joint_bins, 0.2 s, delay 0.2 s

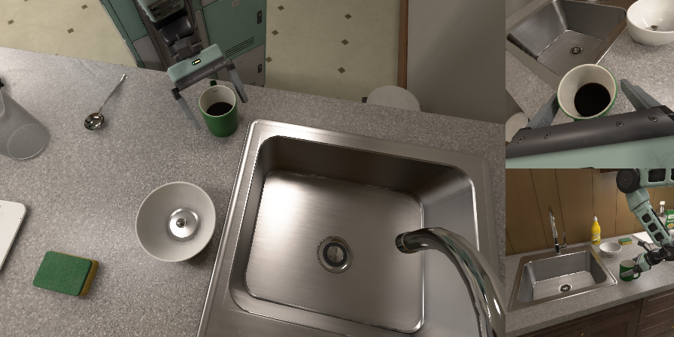R joints 17 87 -4 135 164 92 -9, 566 -194 231, 78 1 -63, 1 -100 0, 110. Torso joints 985. Camera 897 -307 753, -32 18 -93, 55 84 -3

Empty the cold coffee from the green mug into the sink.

128 128 128 128 128 128 128 161 128
